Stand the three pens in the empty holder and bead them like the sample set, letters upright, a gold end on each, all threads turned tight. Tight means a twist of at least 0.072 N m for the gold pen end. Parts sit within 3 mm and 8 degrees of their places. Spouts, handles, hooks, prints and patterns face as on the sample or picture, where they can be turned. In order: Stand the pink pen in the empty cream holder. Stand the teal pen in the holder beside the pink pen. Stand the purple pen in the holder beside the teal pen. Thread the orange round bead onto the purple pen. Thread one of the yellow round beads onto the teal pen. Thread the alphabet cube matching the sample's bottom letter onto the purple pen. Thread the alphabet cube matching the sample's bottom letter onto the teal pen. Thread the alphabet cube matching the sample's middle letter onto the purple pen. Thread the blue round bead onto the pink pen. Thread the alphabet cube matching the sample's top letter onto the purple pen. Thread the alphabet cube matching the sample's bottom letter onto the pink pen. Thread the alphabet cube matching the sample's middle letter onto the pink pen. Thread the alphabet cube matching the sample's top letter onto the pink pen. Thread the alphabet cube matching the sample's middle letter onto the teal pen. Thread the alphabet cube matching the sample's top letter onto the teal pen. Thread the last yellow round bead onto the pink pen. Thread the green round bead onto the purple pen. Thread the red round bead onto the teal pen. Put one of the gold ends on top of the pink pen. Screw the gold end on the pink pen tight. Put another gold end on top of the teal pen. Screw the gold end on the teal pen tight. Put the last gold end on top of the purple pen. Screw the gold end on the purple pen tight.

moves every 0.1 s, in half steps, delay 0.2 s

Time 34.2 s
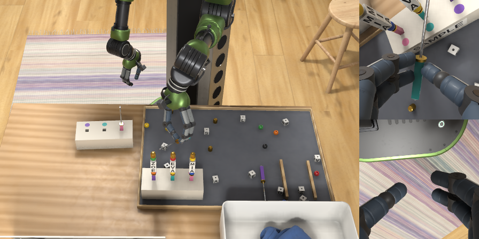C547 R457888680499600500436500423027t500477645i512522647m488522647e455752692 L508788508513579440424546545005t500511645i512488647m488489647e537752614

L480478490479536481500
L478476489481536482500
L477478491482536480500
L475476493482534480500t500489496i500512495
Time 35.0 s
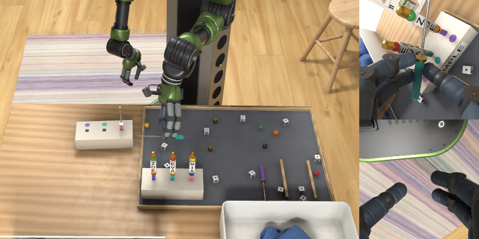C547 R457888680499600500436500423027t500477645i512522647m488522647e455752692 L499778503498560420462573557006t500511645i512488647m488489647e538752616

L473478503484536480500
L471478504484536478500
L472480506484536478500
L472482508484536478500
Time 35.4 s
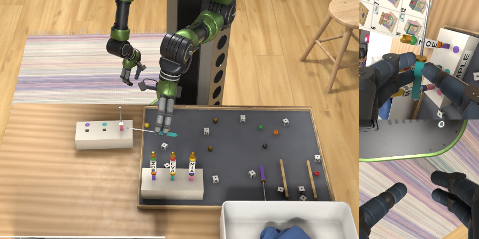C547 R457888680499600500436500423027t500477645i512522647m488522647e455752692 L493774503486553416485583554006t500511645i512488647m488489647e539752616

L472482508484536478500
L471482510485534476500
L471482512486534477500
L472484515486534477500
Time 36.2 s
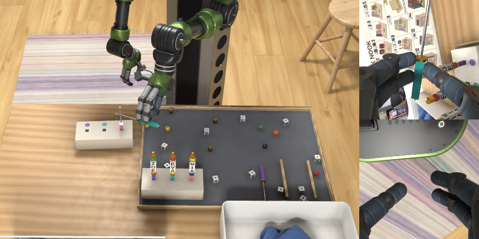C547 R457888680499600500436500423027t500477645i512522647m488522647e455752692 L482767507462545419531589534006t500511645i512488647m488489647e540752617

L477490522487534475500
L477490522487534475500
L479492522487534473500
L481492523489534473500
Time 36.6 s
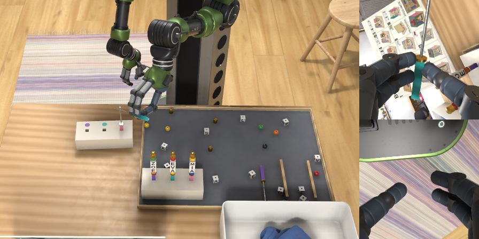C547 R457888680499600500436500423027t500477645i512522647m488522647e455752692 L478764511452545424551584518006t500511645i512488647m488489647e541752618

L483494525490534471500
L484494525490532471500
L486494526490532471500
L489496524490532471500
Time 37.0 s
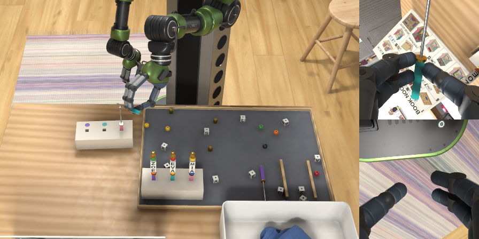C547 R457888680499600500436500423027t500477645i512522647m488522647e455752692 L474763515445549432567574499006t500511645i512488647m488489647e541752618

L490496527490532471500
L491496525490532471500
L493496525490532471500
L495498525490530469500
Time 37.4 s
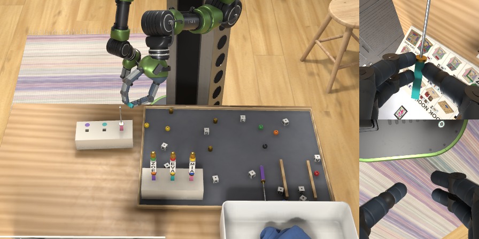C547 R457888680499600500436500423027t500477645i512522647m488522647e455752692 L472762520442555440577561480006t500511645i512488647m488489647e542752618

L499498526490530467500
L501498527490530467500
L503498525490530467500
L505498524492528468500
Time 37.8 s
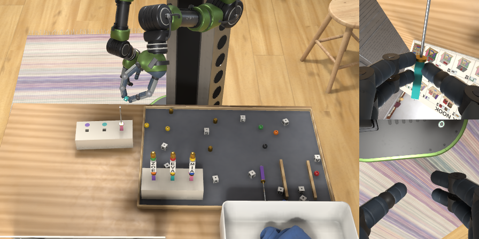C547 R457888680499600500436500423027t500477645i512522647m488522647e455752692 L471761524442563448582543461006t500511645i512488647m488489647e543752619

L507498524492528468500
L510498522492528468500
L512498523491528465500
L512496521491526465500
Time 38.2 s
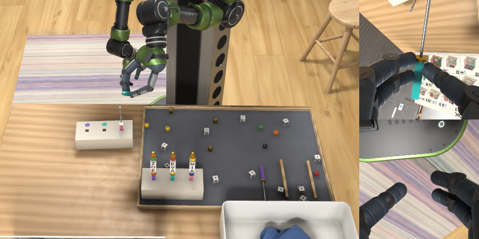C547 R457888680499600500436500423027t500477645i512522647m488522647e455752692 L472761529447572455580524444006t500511645i512488647m488489647e544752619

L514496521491526463500
L516496520493524464500
L519496518493524464500
L521498517493524464500
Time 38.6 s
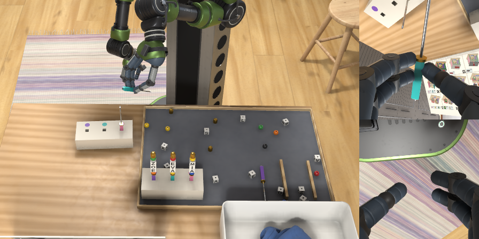C547 R457888680499600500436500423027t500477645i512522647m488522647e455752692 L474760533457580458572503431006t500511645i512488647m488489647e545752619

L521502517493522464500
L521506515493520466500
L518516512495516474500
L512522509495512483500
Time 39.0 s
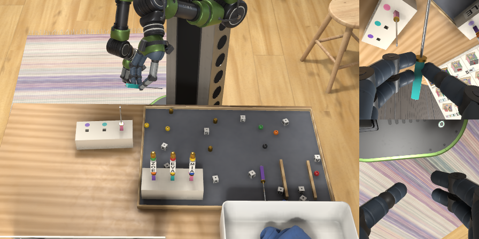C547 R457888680499600500436500423027t500477645i512522647m488522647e455752692 L478760536470587460560484421006t500511645i512488647m488489647e546752619

L507520506498506491500
hold
hold
hold
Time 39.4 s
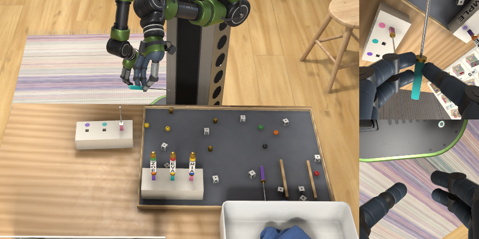C547 R457888680499600500436500423027t500477645i512522647m488522647e455752692 L480763537477589460552476418006t500511645i512488647m488489647e549751620

B500499500
B500491503
B499478508
B499470511
B499474509
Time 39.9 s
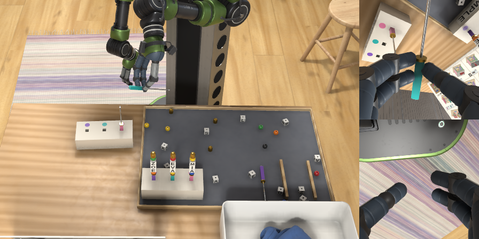C547 R456888680499600500436500423027t500477645i512522647m488522647e454752693 L480763537477589460553477418006t500511645i512488647m488489647e548751621

B500487504
hold
hold
hold
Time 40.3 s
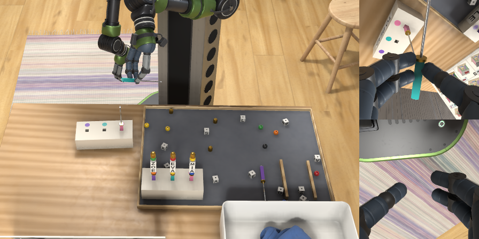C547 R447889687500600499438500421027t500477645i512522647m488522647e446752698 L473762545478588458554476420006t500511645i512488647m488489647e541751629

Lt500489496m500512495
hold
hold
hold
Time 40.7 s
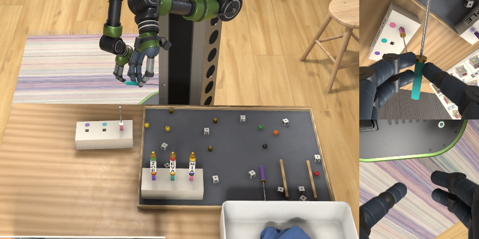C547 R449888685499600500438500421027t500477645i512522647m488522647e446752698 L477763542478589459555477420006t500511645i512489646m488489647e542751629

hold
hold
L500504498499502496500
L492506498496506489500
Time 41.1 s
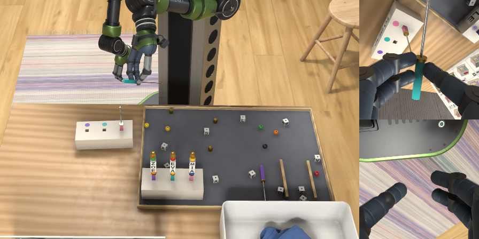C547 R448889686500600500438500421027t500477645i512522647m488522647e446752698 L475763544478588459554476420005t500512646i512489646m488489646e542751629

L484508499494510480500
L478510495492514472500
L477514495489516465500
L475516493487518463500
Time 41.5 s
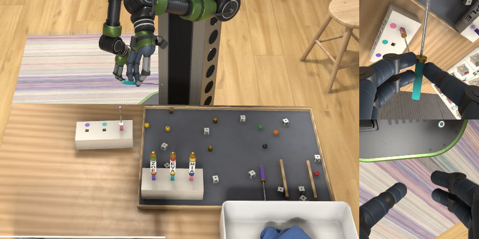C547 R448888686499600500438500421027t500477645i512522647m488522647e446752698 L474764543482589458550472418005t500512646i512489646m488489646e541751627

L475516495487520463500
L473516494489520463500
L473514494487520463500
L473516494487518463500
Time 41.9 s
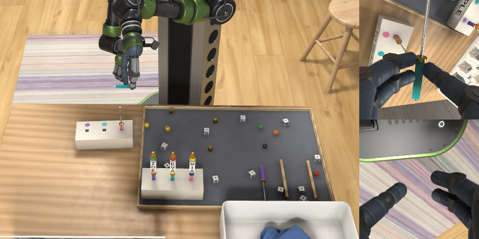C547 R448888686499600500438500421027t500477645i512522647m488522647e446752698 L470766542497588452533456417005t500512646i512489646m488489646e537752624

L475516495487518463500
L475516495487520463500
L475516495490520461500
L475516495489520463500
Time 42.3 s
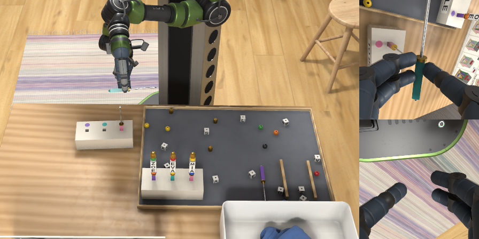C547 R448888686499600500438500421027t500477645i512522647m488522647e446752698 L465768540512583445511444418005t500512646i512489646m488489646e533752621

L475516495487518463500
L475516495487518463500
L475516495487520463500
L477518495487520463500
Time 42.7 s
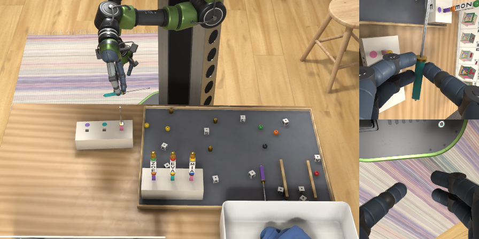C547 R448888686499600500438500421027t500477645i512522647m488522647e446752698 L461771539524574437487438422005t500512646i512489646m488489646e529752619

L477518493487520463500
L475516493489520463500
L475516495489520463500
L477518495489518463500
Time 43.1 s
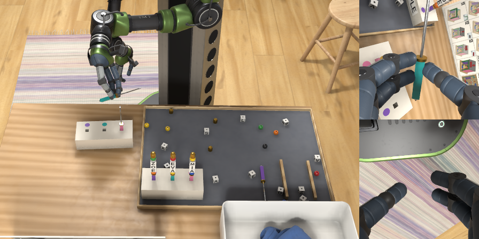C547 R448888686499600500438500421027t500477645i512522647m488522647e446752698 L456773538532562428463438431005t500512646i512489646m488489646e526752618

L478520495487518463500
L478520495487520463500
L480524496488520461500
L484526497488520461500
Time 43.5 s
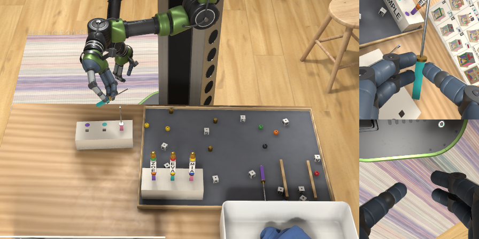C547 R448888686499600500438500421027t500477645i512522647m488522647e446752698 L451776536536548420441445441005t500512646i512489646m488490646e523752617

L490530498489520463500
L494532499489520463500
L498534500489518463500
L502534500487518463500
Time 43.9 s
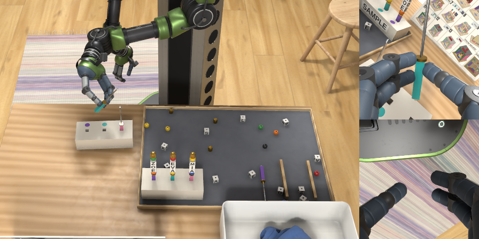C547 R448889686499600500438500421027t500477645i512522647m488522647e446752698 L448780535536532412422458453005t500512646i512489646m488490646e523752617

L504534503487520463500
L504534503487520463500
L502532502489518463500
L502530500491518465500
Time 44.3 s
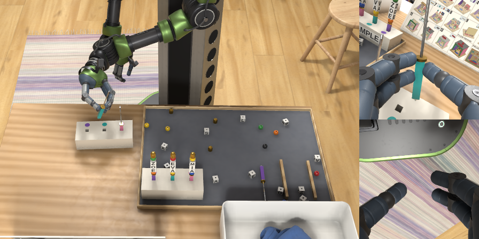C547 R448889686499600500438500421027t500477645i512522647m488522647e446752698 L448785535531517406409475466005t500512646i512489646m488490646e524752618

L502524500491514474500
L504518501494510480500
hold
hold
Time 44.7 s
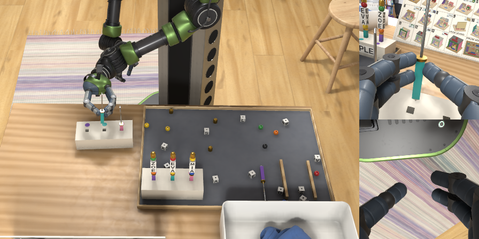C547 R448888686499600500438500421027t500477645i512522647m488522647e446752698 L448790535523504403403493477005t500512646i512489646m488490646e526752618

hold
hold
L502506502498502500500
L502512502
L502516500498502500500
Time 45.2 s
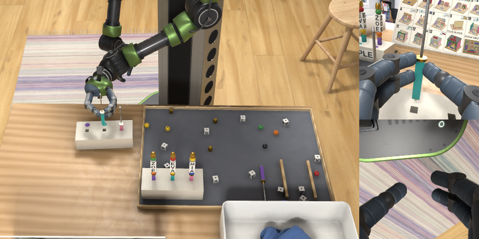C547 R448888686499600500438500421027t500477645i512522647m488522647e446752698 L448791535521502402402497479005t500512646i512489646m488490646e526752618

L500514500498502500500
L502516500496502497500
L502516502
L502516500
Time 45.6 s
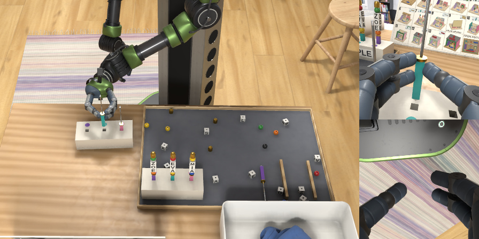C547 R448888686499600500438500421027t500477645i512522647m488522647e446752698 L448793535519501402402498481005t500512646i512489646m488490646e526752618

L500514500498502500500t500488495m500510496
L500514500
L502514502
L502514502
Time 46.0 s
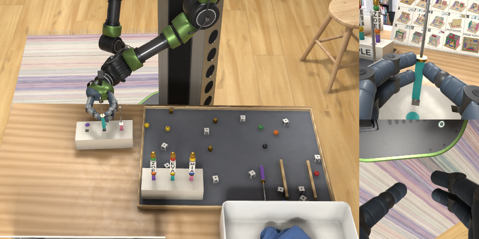C547 R448888686499600500438500421027t500477645i512522647m488522647e446752698 L448796535519499402402498482005t500512646i512489646m488489646e524752618

L502516502
L500514500
L502516500
L502514500
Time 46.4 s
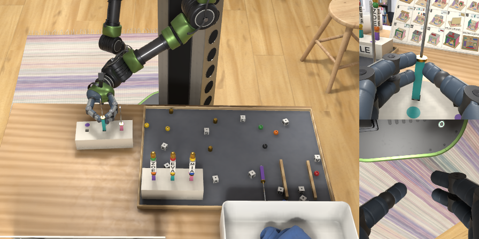C547 R448888686499600500438500421027t500477645i512522647m488522647e446752698 L448798535518498402402498482005t500512645i512489646m488489646e523752617

L502514500
L500514500
L500516500
L502516500
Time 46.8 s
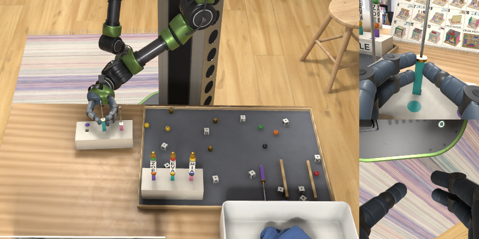C547 R448888686499600500438500421027t500477645i512522647m488522647e446752698 L448800535518499402402499482005t500512645i512489646m488489646e521752617

L502514502
L502510502
hold
hold
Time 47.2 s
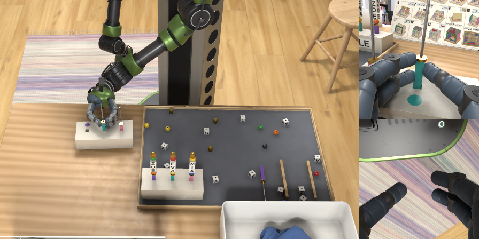C547 R448889686499600500438500421027t500477645i512522647m488522647e446752698 L448803535518499402402498482005t500512645i512489646m488489646e520752616

hold
L502502500500498502500t500494498i500505498m500505498
L502502498t500499500i500501500m500501500
Lt500502500i500498500m500498500
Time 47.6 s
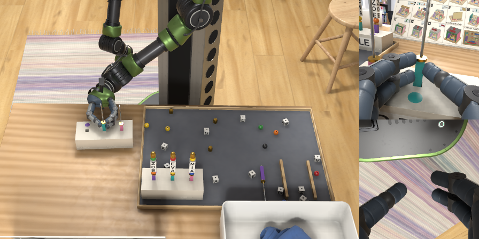C547 R448888686499600500438500421027t500477645i512522647m488522647e446752698 L448803535518499402402498482005t500512645i512489646m488489647e519752616

Lt500503500i500497500m500497500
Lt500504500i500496500m500496500
L500502502t500506500i500494500m500494500
L498500512i500496500
